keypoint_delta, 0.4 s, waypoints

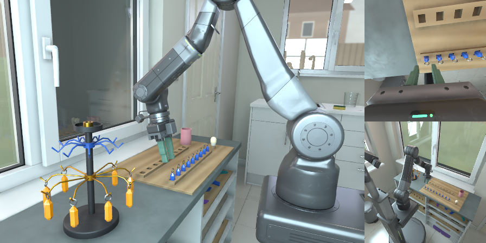R -38 283 806, 23 97 -11, 44 0 90, 32. Base. Camera 381, 1 19 98, 100 -3 0

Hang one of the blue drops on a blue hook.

R510548499502501500501501501 B500500500
